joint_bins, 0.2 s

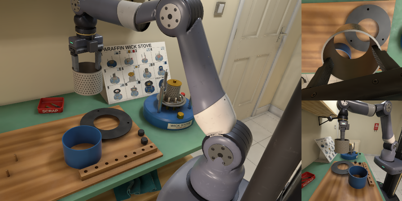R joints -6 39 51 0 90 8, 602 58 299, 0 0 -100, -4 -100 0, 81. Torso joints 497. Base. Camera -44 524 650, 51 -69 -51, -77 -64 10

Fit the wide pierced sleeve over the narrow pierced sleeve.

144 115 143 128 126 130 192 128 128 128 128
